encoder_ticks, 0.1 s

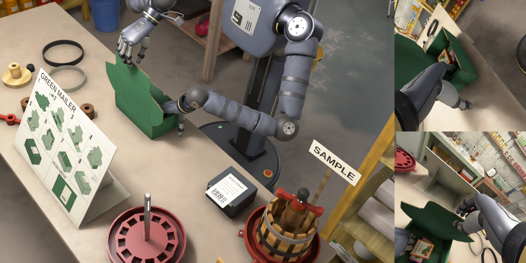R joints 73 18 -55 106 36 -103 57, 571 -29 287, 14 1 -99, 99 8 14, 19, tips 15 30 125, 21 64 126, 4 64 126, -12 65 122, -27 66 110. L joints 35 32 -48 105 59 -71 -39, 478 72 21, 17 8 -98, -9 99 6, 83, tips 15 3 125, 21 -95 126, 4 -96 125, -12 -96 122, -28 -97 106. Torso joints 688. Base. Camera 1146 917 1140, -47 -50 -73, -79 61 10
2877,2257,1417,3255,2461,880,2701,19,15,30,125,21,64,126,4,64,126,-12,65,122,-27,66,110,2441,2410,1507,3247,2722,1236,1609,83,15,3,125,21,-95,126,4,-96,125,-12,-96,122,-28,-97,106,688,0,0,2048

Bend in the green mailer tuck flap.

2868,2259,1413,3249,2454,893,2698,19,15,30,125,21,64,126,4,64,126,-12,65,122,-27,67,109,2433,2405,1500,3225,2715,1249,1595,83,15,3,125,21,-96,126,4,-96,126,-12,-96,122,-28,-97,107,688,0,0,2048
